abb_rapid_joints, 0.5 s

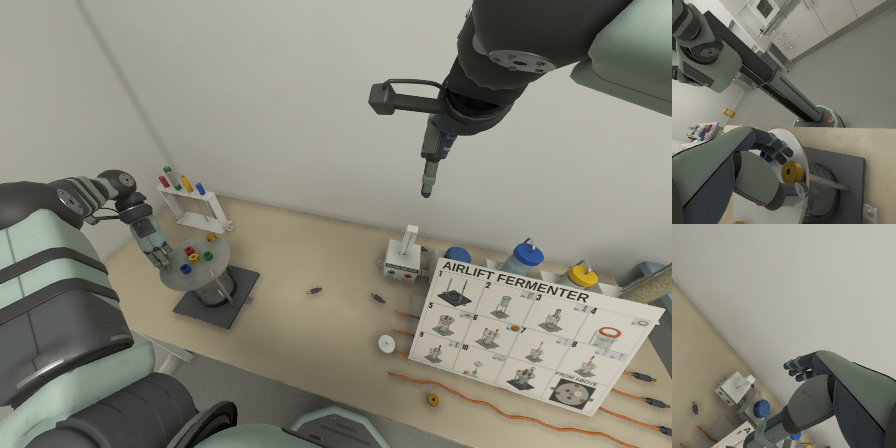R joints 158 8 68 88 74 -31 -11, 457 -22 512, 0 0 -100, 100 0 0, 81, tips 13 -10 103, 18 89 104, 3 90 105, -11 90 102. L joints 127 51 -26 55 -38 -94 -138, 352 553 198, 0 1 -100, 54 84 1, 34, tips 12 -16 104, 20 -62 105, 5 -62 105, -8 -34 55. Torso joints 745. Base. Camera 130 26 718, 66 19 -73, 28 -96 0
T_ROB_R: MoveAbsJ [158.1,8.2,68.3,88.2,74.2,-31.2,-11.5], vmax, fine, tool0;
T_ROB_R: g_MoveTo 80.6;
T_ROB_R: Set_thumb [12.5,-10.4,103.3];
T_ROB_R: Set_index [17.8,89.0,104.3];
T_ROB_R: Set_middle [3.3,89.6,105.3];
T_ROB_R: Set_ring [-10.6,89.9,102.2];
T_ROB_L: MoveAbsJ [127.0,51.1,-25.5,55.5,-38.2,-94.2,-137.8], vmax, fine, tool0;
T_ROB_L: g_MoveTo 33.7;
T_ROB_L: Set_thumb [12.4,-15.8,104.5];
T_ROB_L: Set_index [20.1,-62.1,105.4];
T_ROB_L: Set_middle [5.5,-62.2,104.8];
T_ROB_L: Set_ring [-8.2,-33.8,55.4];
Set_torso [744.6];
Set_base [0.0,0.0,0.0];

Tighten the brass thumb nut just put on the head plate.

T_ROB_R: MoveAbsJ [158.0,8.2,68.2,88.2,74.1,-31.2,-11.5], vmax, fine, tool0;
T_ROB_L: MoveAbsJ [159.8,58.3,-42.0,77.1,-21.0,-64.0,-105.2], vmax, fine, tool0;
T_ROB_L: Set_thumb [12.5,-15.9,104.5];
T_ROB_L: Set_index [20.1,-62.2,105.4];
T_ROB_L: Set_ring [-8.3,-34.6,54.8];
Set_base [0.0,-0.1,0.0];
